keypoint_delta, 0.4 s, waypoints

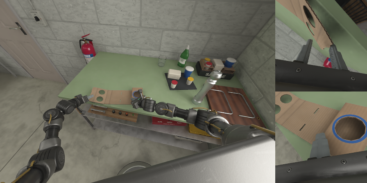R -39 660 487, -55 55 63, 75 0 66, 0. L -385 653 506, 28 53 80, -89 45 1, 41. Base. Head -13 49. Camera 716, 0 76 65, 100 0 0

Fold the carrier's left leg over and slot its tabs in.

R500510502503505497503505497 L558470478483454529476460528 B500500500 E501500
